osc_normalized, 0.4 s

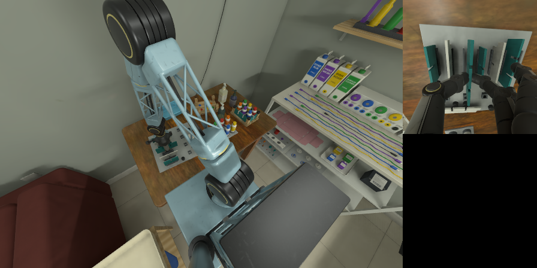R 536 105 110, 11 -2 -99, 98 -14 11, 0, tips 0 -12 174, 30 95 176, 0 10 177, -30 99 175. Camera 0 164 948, 47 -32 -82, -56 -83 0

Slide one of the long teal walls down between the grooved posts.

[0.223, -0.435, 0.279, -0.006, -0.063, -0.045, 1.00, 0.000, 0.000, 0.000, 0.000, 0.000, 0.000, 0.000, 0.000, 0.000, 0.000, -0.032, 0.005]
